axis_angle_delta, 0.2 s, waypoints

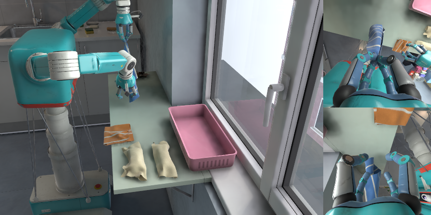R 389 -237 192, -2 50 -87, -72 59 35, 55, tips 0 -34 123, 34 0 124, 0 34 123, -34 0 123. L 403 -39 387, -1 0 -100, 88 -47 -1, 0, tips 0 3 121, 9 0 122, 0 -5 123, -6 0 124. Base. Camera 376 -1494 768, 12 88 -47, 99 -15 -1

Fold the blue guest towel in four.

right position: 0.0 0.1 -0.1; rotation: 0.99 0.13 -0.01 0.4; thumb: 0.0 0.0 0.1; index: 0.0 0.0 0.0; middle: 0.0 0.0 0.0; ring: 0.0 0.0 0.0
left position: 0.0 0.0 0.0; rotation: 0.20 0.04 0.98 0.7; thumb: 0.0 -1.9 -1.4; index: -2.8 0.0 -2.2; middle: 0.0 3.0 -2.7; ring: 3.2 0.0 -2.7
base: -0.1 0.0 0.0
